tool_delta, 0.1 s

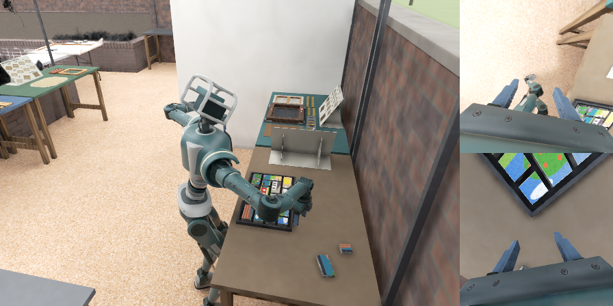R 332 1059 1172, -1 100 0, 62 0 78, 70. L -87 937 1910, 1 100 0, 97 -1 -23, 70. Base. Camera 1983, -1 50 86, 100 1 0

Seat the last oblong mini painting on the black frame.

R444468500500500530500 L500500500 B500500500
